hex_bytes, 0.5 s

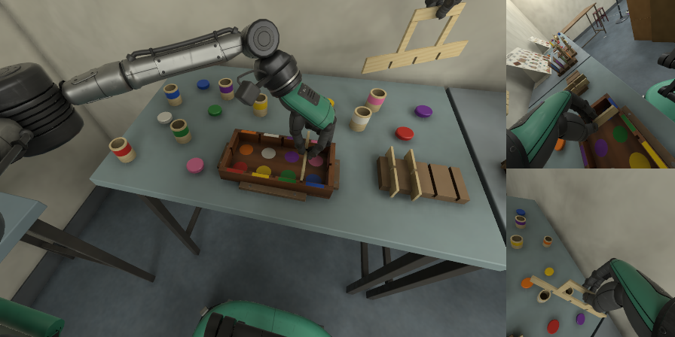R 310 167 448, -1 100 -1, -23 1 97, 1, tips 15 38 124, 25 53 126, 5 54 125, -10 42 56, -22 41 51. L 93 359 301, 0 100 -6, -94 2 33, 0, tips 15 -40 125, 23 -55 125, 6 -54 126, -10 -43 56, -22 -42 51. Base. Camera 430, -4 81 58, 100 5 0

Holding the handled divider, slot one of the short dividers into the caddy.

800800800800800800FFF8008008008008008008008008008008008008008008007DE800878800800800FF67FC80D8008008008007FF8017EE800800800800800800800800800
